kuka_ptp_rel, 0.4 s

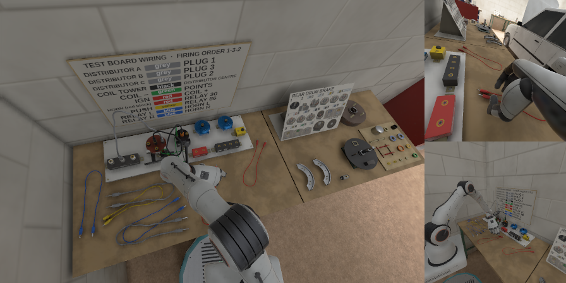R joints -32 42 99 -66 87 147, 573 113 47, 26 -21 -94, -34 -93 11, 9, tips 24 45 155, 25 89 156, 9 62 105, -14 57 94, -30 56 84. Torso joints 539. Base. Camera 300 244 989, 42 -14 -89, -9 -99 11

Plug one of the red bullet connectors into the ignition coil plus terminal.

PTP_REL {A1 -0.75, A2 3.10, A3 0.13, A4 -2.18, A5 -1.52, A6 2.51}
GRIP(9.8)
